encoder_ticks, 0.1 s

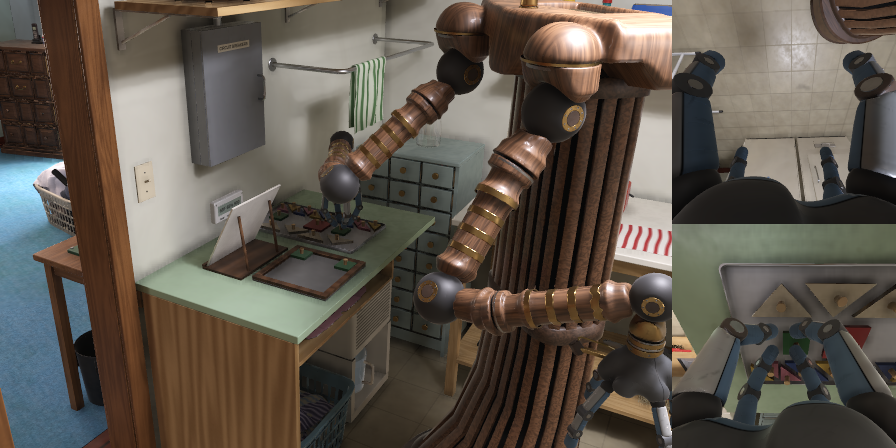R joints -11 51 107 115 -49 -94 -21, 317 -612 67, -1 1 -100, 4 -100 -1, 30, tips 0 -25 179, 25 0 179, 0 25 178, -25 0 179. L joints 10 38 103 129 -41 -113 -45, 80 622 137, 0 0 -100, 0 -100 0, 195, tips 0 110 179, 110 0 179, 0 -110 179, -110 0 179. Torso joints 565. Base. Camera 823 1430 959, -21 -89 -39, -97 23 1
1921,2628,3268,3358,1496,978,1809,30,0,-25,179,25,0,179,0,25,178,-25,0,179,2162,2479,3221,3520,1585,758,1534,195,0,110,179,110,0,179,0,-110,179,-110,0,179,565,0,0,2048

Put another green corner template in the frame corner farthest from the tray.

1987,2614,3230,3311,1504,984,1807,31,0,-26,179,25,0,179,0,25,178,-25,0,179,2162,2480,3221,3521,1585,759,1534,195,0,110,179,110,0,179,0,-110,179,-110,0,179,565,0,0,2048
